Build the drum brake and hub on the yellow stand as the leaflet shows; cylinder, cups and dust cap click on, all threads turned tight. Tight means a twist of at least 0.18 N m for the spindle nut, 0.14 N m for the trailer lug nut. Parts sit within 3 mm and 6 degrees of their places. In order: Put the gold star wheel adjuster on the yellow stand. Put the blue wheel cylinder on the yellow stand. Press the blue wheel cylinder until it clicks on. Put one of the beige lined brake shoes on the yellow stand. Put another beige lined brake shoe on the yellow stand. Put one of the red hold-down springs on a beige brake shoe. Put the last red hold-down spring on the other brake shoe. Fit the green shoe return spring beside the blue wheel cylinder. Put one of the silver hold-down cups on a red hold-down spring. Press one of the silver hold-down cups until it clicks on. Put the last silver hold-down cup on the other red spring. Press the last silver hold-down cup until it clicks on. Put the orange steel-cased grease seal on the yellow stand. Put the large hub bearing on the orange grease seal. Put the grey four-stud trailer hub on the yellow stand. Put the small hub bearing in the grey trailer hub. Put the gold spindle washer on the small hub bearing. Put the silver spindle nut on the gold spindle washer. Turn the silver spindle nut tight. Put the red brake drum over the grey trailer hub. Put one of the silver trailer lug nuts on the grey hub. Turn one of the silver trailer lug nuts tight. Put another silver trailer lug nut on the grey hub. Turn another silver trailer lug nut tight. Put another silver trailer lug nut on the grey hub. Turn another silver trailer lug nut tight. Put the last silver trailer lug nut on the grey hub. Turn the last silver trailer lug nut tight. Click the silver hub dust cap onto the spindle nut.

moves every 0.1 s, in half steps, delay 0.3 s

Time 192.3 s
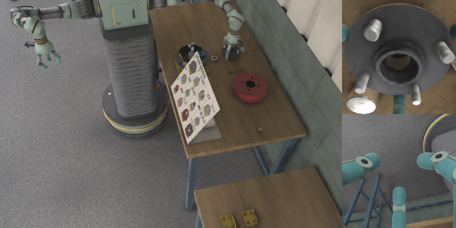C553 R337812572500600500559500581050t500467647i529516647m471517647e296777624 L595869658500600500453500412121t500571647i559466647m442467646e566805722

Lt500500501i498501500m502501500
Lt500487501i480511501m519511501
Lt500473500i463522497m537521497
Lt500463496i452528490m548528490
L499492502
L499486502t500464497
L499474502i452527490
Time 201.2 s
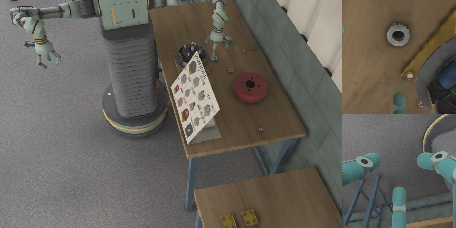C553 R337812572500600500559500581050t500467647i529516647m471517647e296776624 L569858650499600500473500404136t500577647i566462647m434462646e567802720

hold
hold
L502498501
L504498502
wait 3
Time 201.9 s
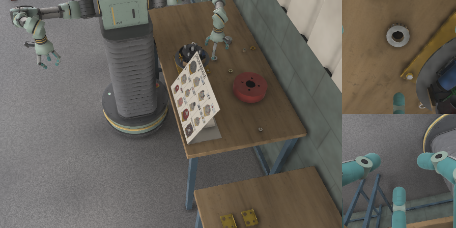C553 R337812572500600500559500581050t500467647i529516647m471517647e296776624 L569858650500600499473499404136t500577647i566462647m434462646e566802720

L499502502t500495500i496502500m504503500
L499506502t500487500i489506500m511506500
L498512504i490506500m511506500
L498514504501500498500t500492500i490506500m511506500
L498516504t500496500i490506500m511506500
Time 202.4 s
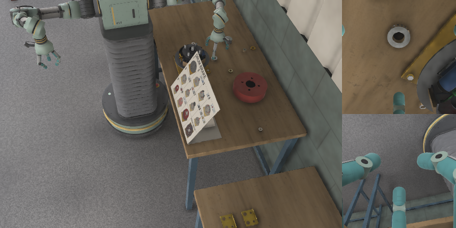C553 R337812572500600500559500581050t500467647i529516647m471517647e296776624 L569859650499600499473499404124t500570647i561465647m439465647e566802720

L499516502t500496500i490506500m511506500
L499518502t500494500i490506500m511506500
L499520502t500492500i490506500m510506500
L499520502t500491500i490506500m510506500
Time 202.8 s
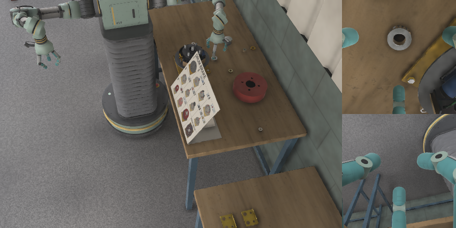C553 R337812572500600500559500581050t500467647i529516647m471517647e296776624 L569862650500600500473500404101t500562647i549471647m452472646e566802720

L498520504t500491500i490506500m510506500
L499520502t500491500i490506500m505503500
L497522501t500489500i496503500m504503500
L497522501t500488500i496502500m503502500
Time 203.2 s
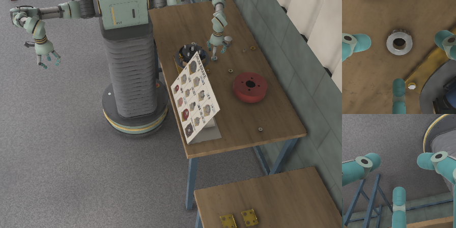C553 R337812572500600500559500581050t500467647i529516647m471517647e296776624 L569865650500600500473500404076t500552647i538478647m464479647e566802720

L499520502t500499500m502501500
L499518502t500490497i484509495m516509495
L498516504t500496500i499500500m501501500
L499514502t500488497i489507496m512507496
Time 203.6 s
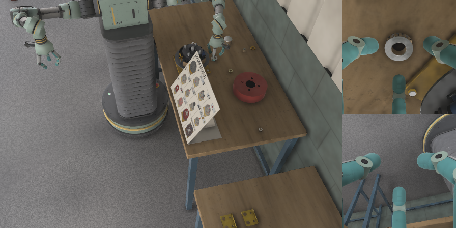C553 R337812572500600500559500581050t500467647i529516647m471517647e296776624 L569870650500600500473500404057t500539647i530483647m469482647e567802720

L501514503t500500501i507496502m494496502
L501512503e505488491
L499510502
L499508502
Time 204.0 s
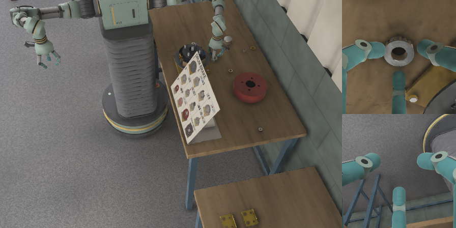C553 R337812572500600500559500581050t500467647i529516647m471517647e296776624 L569873650500600500473500404038t500530645i522488644m478487644e567802719

L499506502
Lm499500500
hold
hold
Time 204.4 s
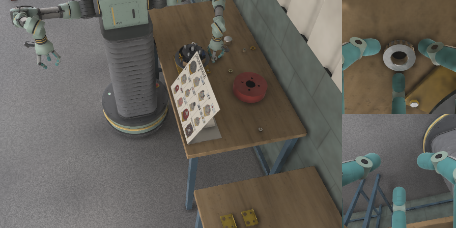C553 R337812572500600500559500581050t500467647i529516647m471517647e296776624 L569875650500600500473500404051t500534646i529483647m471483646e567801719

Lt500496500i496502500m503502500
Lt500495500m504502500
Lt500495500i496502500m504502500
Lt500495500i496503500m504502500
Lt500495500i496503500m504502500
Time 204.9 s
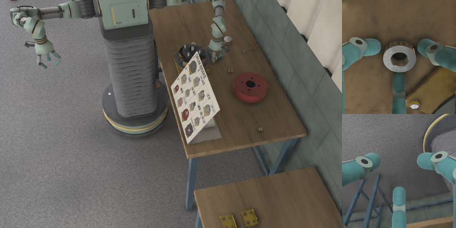C553 R337812572500600500559500581050t500467647i529516647m471517647e296776624 L569876650500600500473500404048t500532646i528484647m472484646e567801719

Lt500495500i496502500m504502500
Lt500500501i495502500m504503500
L499498502t500498499i496502499m503502499
Lt500494497i492505496m508505496
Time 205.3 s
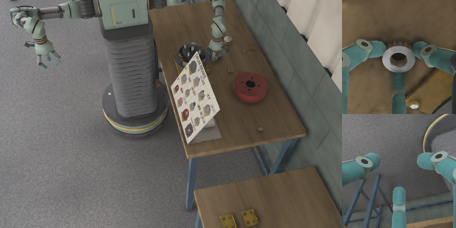C553 R337812572500600500559500581050t500467647i529516647m471517647e296776624 L569875650500600500473500404038t500526647i523487647m476486647e567801719

Lt500491496i491506495m510505495
Lt500492497
L499490502
L499482502m509504497
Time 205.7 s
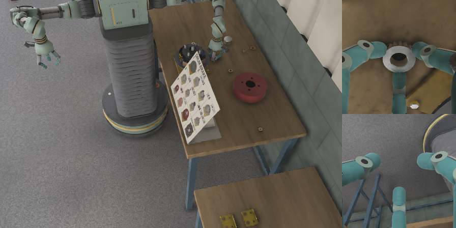C553 R337812572500600500559500581050t500467647i529516647m471517647e296776624 L569876650500600500473500404035t500525646i522488646m478487646e567801719

L499470502
L497460501
L497452501
L499452502
